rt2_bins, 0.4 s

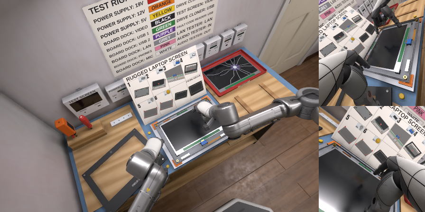R 664 -9 889, 1 3 -100, 100 4 1, 72, tips 9 -10 133, 16 110 135, 6 47 80, -11 43 72. L 605 251 901, -1 -4 -100, -74 67 -2, 74, tips 9 10 133, 16 -112 134, 7 -47 80, -11 -43 71. Base. Camera 339 297 1726, 51 -17 -85, -46 -88 -10

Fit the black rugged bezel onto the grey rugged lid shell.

0 139 186 130 134 128 139 77 128 128 128 128 128 128 128 128 128 128 128 128 128 204 127 123 131 184 74 128 128 128 128 128 128 128 128 128 128 128 128 128 128 128
